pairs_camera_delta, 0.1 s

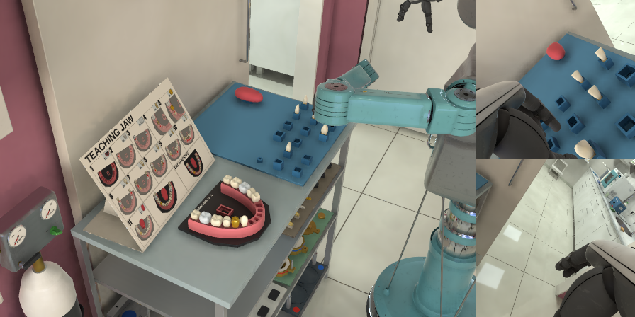R 601 -460 1956, -1 78 63, -68 -46 57, 96, tips 15 -12 123, 21 106 124, 4 106 125. L 274 -129 1816, -1 78 63, 87 32 -38, 22, tips 15 -21 125, 15 -73 126, 6 -44 74. Base. Camera 1133, 1 -78 -63

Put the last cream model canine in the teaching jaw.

R: position x=+0 y=+0 z=-1 | L: position x=+4 y=+9 z=+13 rotation rx=+0.2 ry=-0.3 rz=-0.4 thumb thumb_x=+0 thumb_y=+0 thumb_z=+0 index index_x=+0 index_y=+0 index_z=+0 middle middle_x=+0 middle_y=+0 middle_z=+0 | base forward=+0 left=+0 turn_left=+0.0
